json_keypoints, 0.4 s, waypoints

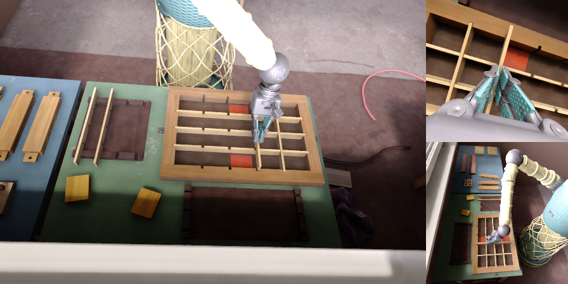R 754 57 72, 37 -8 -93, -21 -98 0, 6. Camera 1185 -270 836, -48 19 -86, 21 97 10
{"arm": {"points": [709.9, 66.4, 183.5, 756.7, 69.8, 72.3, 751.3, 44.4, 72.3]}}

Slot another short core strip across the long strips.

{"arm": {"points": [707.0, 67.4, 174.5, 753.2, 68.0, 63.3, 749.0, 48.3, 63.2]}}
